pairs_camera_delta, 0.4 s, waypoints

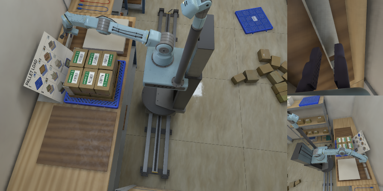R -604 -481 1623, -36 33 87, -93 -24 -29, 22. Base. Camera 1391, 0 -39 -92

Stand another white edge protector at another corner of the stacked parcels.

position x=+5 y=+15 z=+27 rotation rx=+0.0 ry=+2.8 rz=-1.2 | base forward=+0 left=+0 turn_left=+0.0
